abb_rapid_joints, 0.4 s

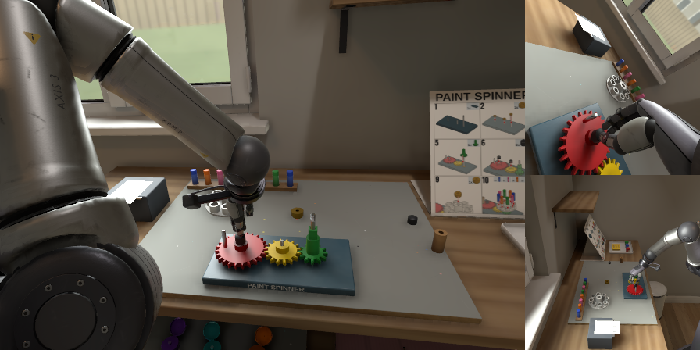R joints 147 -12 -54 139 104 -51 -121, 349 -334 90, 0 0 -100, 99 -12 0, 3, tips 13 32 104, 19 48 105, 5 47 105, -8 34 55. Torso joints 694. Base. Camera -146 -245 435, 87 -25 -43, -30 -95 -6
MoveAbsJ [146.8,-12.1,-54.1,139.3,103.8,-51.5,-120.7], vmax, fine, tool0;
g_MoveTo 2.7;
Set_thumb [12.9,32.2,103.8];
Set_index [19.4,47.6,105.2];
Set_middle [5.2,47.3,105.0];
Set_ring [-8.2,33.8,55.1];
Set_torso [694.3];
Set_base [0.0,0.0,0.0];

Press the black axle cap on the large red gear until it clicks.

MoveAbsJ [145.2,-10.6,-53.1,139.2,106.7,-51.5,-123.4], vmax, fine, tool0;
g_MoveTo 4.6;
Set_thumb [12.9,30.6,104.7];
Set_index [19.5,48.0,105.0];
Set_middle [5.4,47.9,104.9];
Set_ring [-8.2,33.8,55.8];
